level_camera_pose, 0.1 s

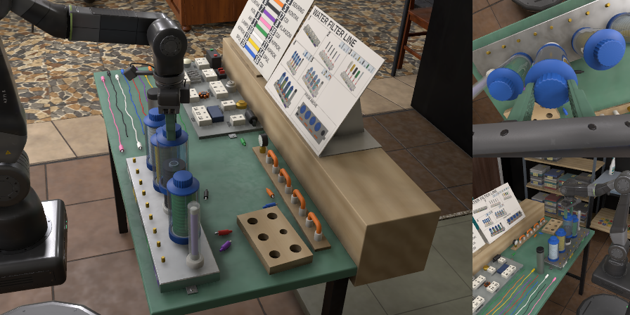R -137 687 1134, 0 100 0, -4 1 100, 43. Base. Camera 957, 1 56 83, 100 -2 0
R466672533500600500496501600043 B500500500

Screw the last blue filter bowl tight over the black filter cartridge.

R466679533500600499496501600033
